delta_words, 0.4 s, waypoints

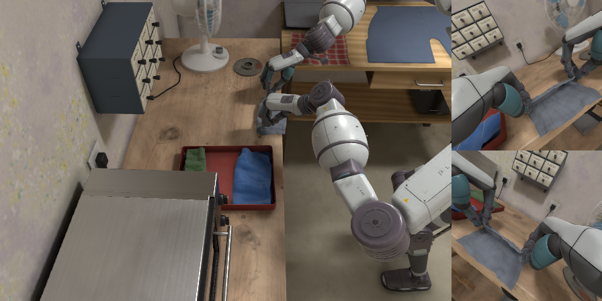R 134 976 1196, -30 94 -17, -94 -32 -13, 0, tips 21 53 151, 30 68 154, 6 65 152. L 116 970 1025, -25 95 21, 92 30 -27, 0, tips 22 -49 154, 29 -66 155, 6 -60 154. Base. Camera 1855, -3 74 67, 100 4 0

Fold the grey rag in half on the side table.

R right 16 down 21 near 2 tipnear 1 tipleft 5t502515494i500487495m499498499 L right 18 down 22 near 1 tipaway 2 tipleft 6t502474490i499517493m500506497 B500500500
